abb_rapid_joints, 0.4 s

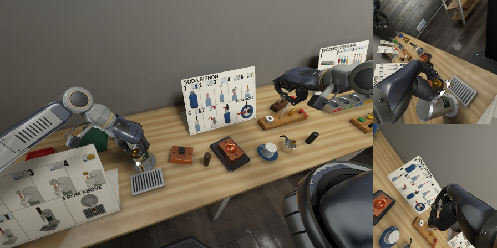R joints 107 85 -71 109 89 -58 -18, 421 -458 377, 27 -20 -94, 94 27 21, 9, tips 18 29 106, 18 62 108, 6 45 64, -10 42 58, -22 41 52. L joints 33 80 -87 82 113 -76 -67, 449 55 236, 0 1 -100, 36 93 1, 19, tips 14 -29 124, 24 -62 125, 7 -63 125, -10 -40 59, -21 -39 54. Torso joints 667. Base. Head -17 49. Camera 108 -24 726, 63 -20 -75, -30 -95 0
T_ROB_R: MoveAbsJ [106.6,84.8,-71.3,109.4,89.3,-58.0,-17.6], vmax, fine, tool0;
T_ROB_R: g_MoveTo 8.7;
T_ROB_R: Set_thumb [17.5,29.5,106.1];
T_ROB_R: Set_index [17.9,61.7,107.6];
T_ROB_R: Set_middle [6.4,44.7,64.1];
T_ROB_R: Set_ring [-9.9,42.4,57.6];
T_ROB_R: Set_little [-21.6,41.5,51.7];
T_ROB_L: MoveAbsJ [33.5,79.8,-86.9,81.8,112.8,-76.0,-67.2], vmax, fine, tool0;
T_ROB_L: g_MoveTo 19.0;
T_ROB_L: Set_thumb [14.4,-28.7,123.7];
T_ROB_L: Set_index [24.0,-62.2,124.7];
T_ROB_L: Set_middle [6.7,-63.3,124.8];
T_ROB_L: Set_ring [-9.8,-40.2,59.1];
T_ROB_L: Set_little [-21.1,-39.5,54.0];
Set_torso [667.0];
Set_base [0.0,0.0,0.0];
Set_head [-17.3,48.7];

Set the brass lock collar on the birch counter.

T_ROB_R: MoveAbsJ [106.7,84.3,-71.8,109.5,88.8,-57.6,-17.6], vmax, fine, tool0;
T_ROB_R: g_MoveTo 5.4;
T_ROB_R: Set_thumb [16.9,30.9,105.5];
T_ROB_R: Set_index [18.5,57.0,105.7];
T_ROB_R: Set_ring [-10.0,42.1,57.5];
T_ROB_R: Set_little [-21.0,40.6,52.3];
T_ROB_L: MoveAbsJ [43.8,85.7,-96.1,102.0,92.8,-48.9,-14.2], vmax, fine, tool0;
T_ROB_L: g_MoveTo 4.0;
T_ROB_L: Set_thumb [17.4,-43.7,119.7];
T_ROB_L: Set_index [22.6,-54.8,122.3];
T_ROB_L: Set_middle [5.9,-56.1,121.8];
T_ROB_L: Set_ring [-9.8,-41.6,56.9];
T_ROB_L: Set_little [-21.5,-41.3,50.9];
Set_torso [670.6];
Set_head [-17.2,48.6];
